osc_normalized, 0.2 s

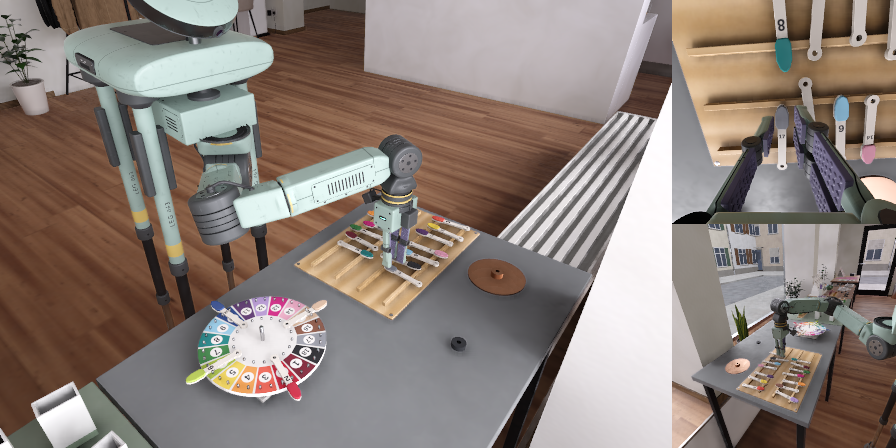R 676 127 47, 0 0 -100, -5 100 0, 23. Base. Camera 1204 -535 690, -61 57 -55, 68 73 -1

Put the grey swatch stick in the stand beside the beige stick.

[-0.005, -0.003, -0.007, 0.000, 0.000, 0.000, 0.62, 0.000, 0.000, 0.000]
